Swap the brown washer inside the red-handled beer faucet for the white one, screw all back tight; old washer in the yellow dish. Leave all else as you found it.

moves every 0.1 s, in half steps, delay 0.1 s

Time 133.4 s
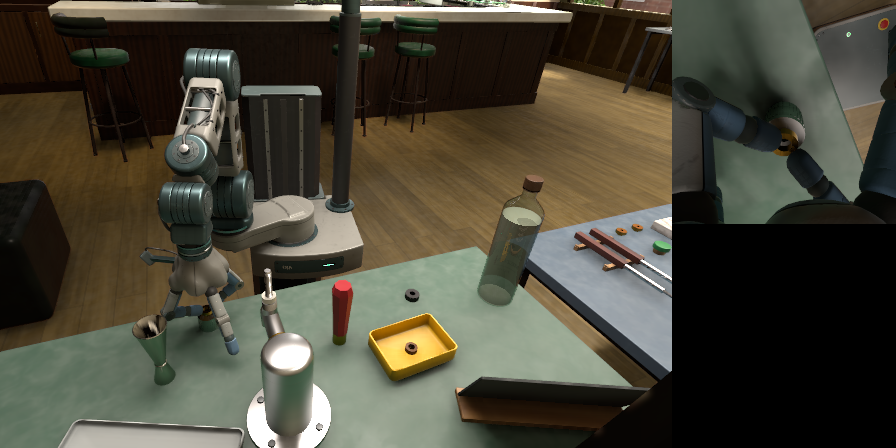C533 R441649392500600500578500563014t500484627i612500647m500517627r388500647e441547455

R504422482500488500500i494500504
R508410468502486501500
R512404453502486501500i496500503
R520406441501486498500i497500502r499500499
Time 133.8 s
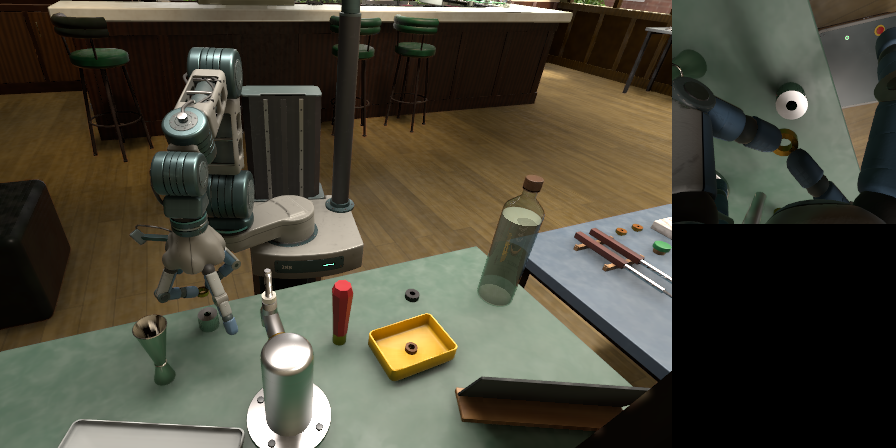C533 R442633389500600500573500569014t500484627i605500652m500517627r394500652e441548458

R529412436501486498500
R536416433500488500500
R550422437502486501500r502500501
R566430446502484501500
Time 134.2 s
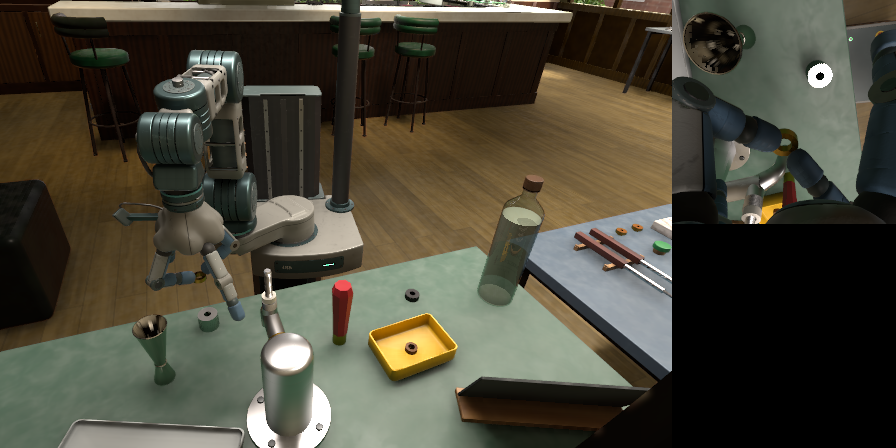C533 R447614376500600500566500575014t500484627i603500653m500517627r393500651e444547449

R579440461500480500500e523504449
R586452479500478500500r503500501
R583466495500478500500
R577482504500480500500
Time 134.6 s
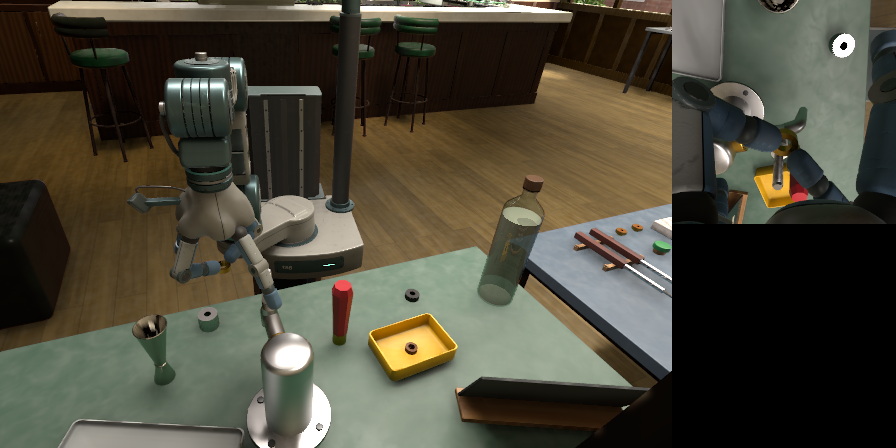C533 R462601368500600500555500584014t500484627i603500653m500517627r396500653e449548438

R564496509500482500500
R546510510500486500500
R528518506
R513518501
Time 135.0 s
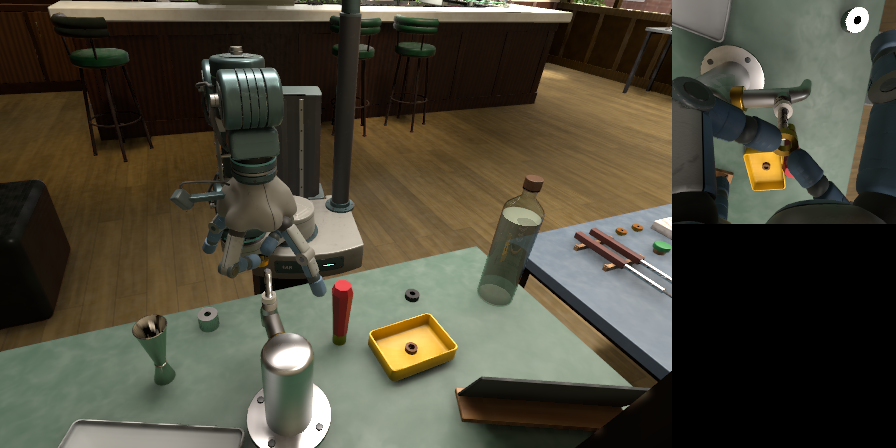C533 R476599369499600500544500590014t500484627i603500653m500517627r398500653e453548436

R502512501
R497506501499500497500
hold
R500500500
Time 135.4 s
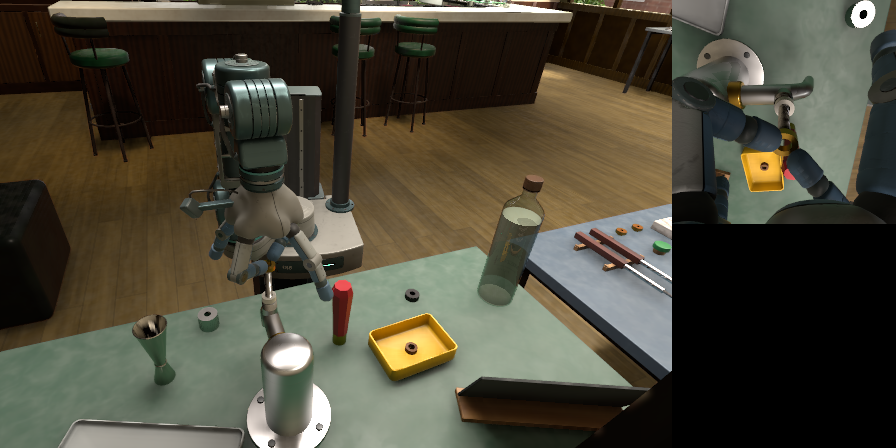C533 R477602370500600500543500590014t500484627i603500653m500517627r398500653e453548437

hold
hold
hold
R500502500
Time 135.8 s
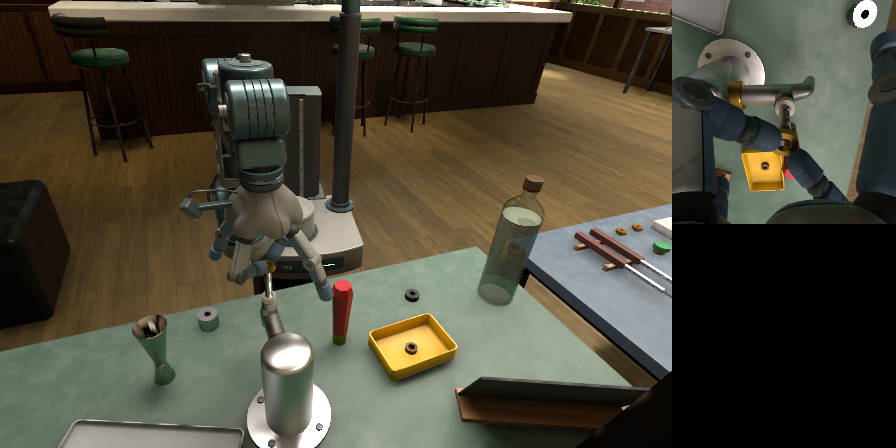C533 R477602370500600500543500590014t500484627i603500653m500517627r398500653e453548437

R500504500
R500508500
R500510500500500500500
R500512500
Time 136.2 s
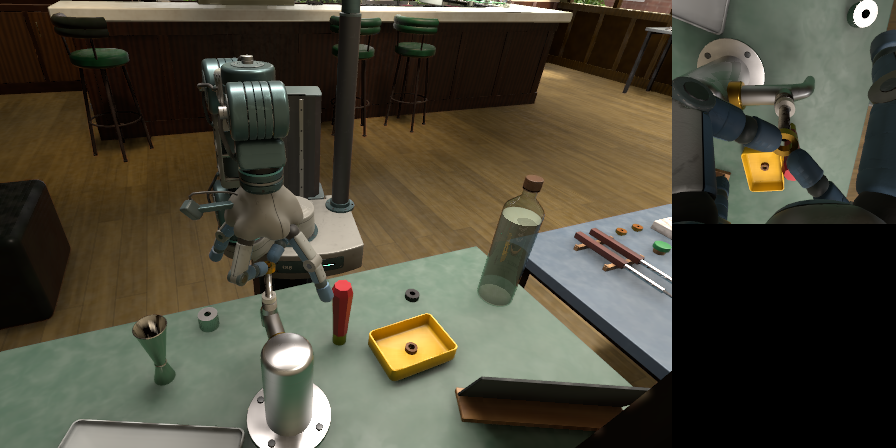C533 R477603370500600500543500590014t500484627i603500653m500517627r398500653e453548437

R500512500
R500512500
R500510500
R500510500
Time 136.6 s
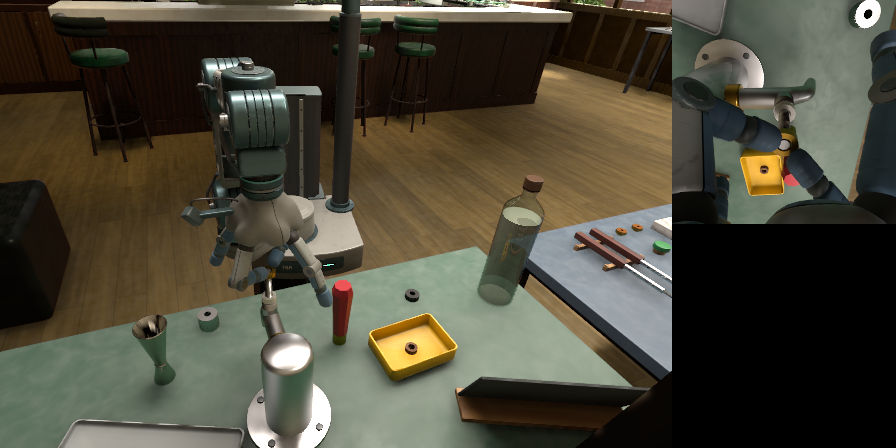C533 R477606370500600500543500590014t500484627i603500653m500517627r398500653e453548437

R500512500
R500512500
R500512500
R500510500
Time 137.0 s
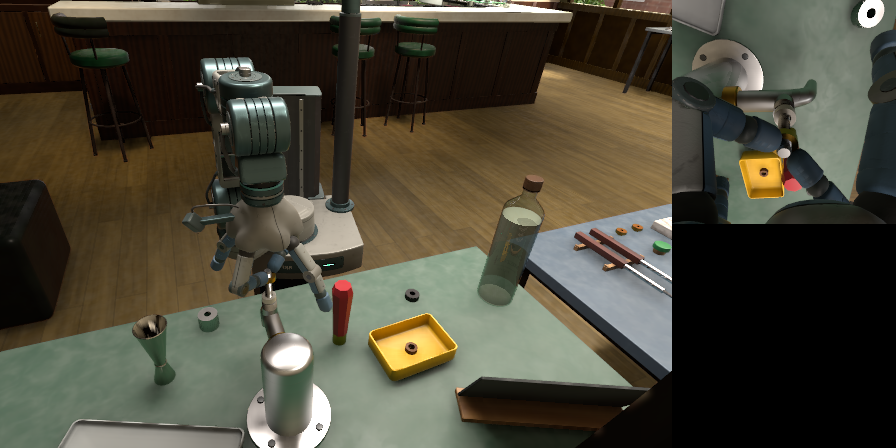C533 R477608370500600500543500590014t500484627i603500653m500517627r398500653e452548437

R500510500
R500512500
R500512500
R500512500
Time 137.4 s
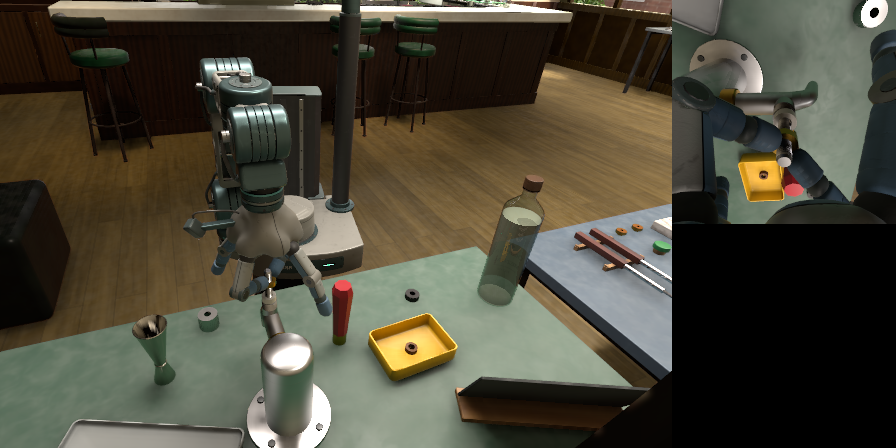C533 R477610370500600500543500590014t500484627i603500653m500517627r398500653e452548437

R500512500
R500512500
R500512500
R500510500t500502498m500497499
